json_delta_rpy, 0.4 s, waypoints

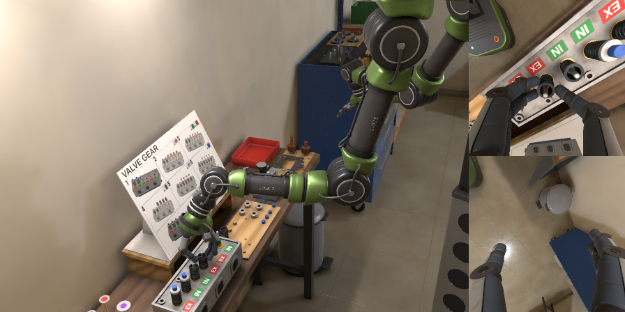R 559 -413 959, 27 -10 -96, 96 -1 27, 126, tips 0 -75 146, 12 74 147, -12 74 147. L 425 562 967, -3 -1 -100, 37 93 -2, 23, tips 0 21 145, 12 -19 146, -12 -19 146. Base. Camera -413 1164 1867, 64 -58 -50, -70 -71 -8

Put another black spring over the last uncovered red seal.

{"right": {"position": {"x": -0.1, "y": -0.1, "z": 0.0}}, "left": {"position": {"x": 8.9, "y": -13.8, "z": 35.3}, "thumb": {"thumb_x": 0.0, "thumb_y": 0.0, "thumb_z": -0.1}, "index": {"index_x": 0.0, "index_y": 0.0, "index_z": -0.1}, "middle": {"middle_x": 0.0, "middle_y": 0.0, "middle_z": -0.1}}}
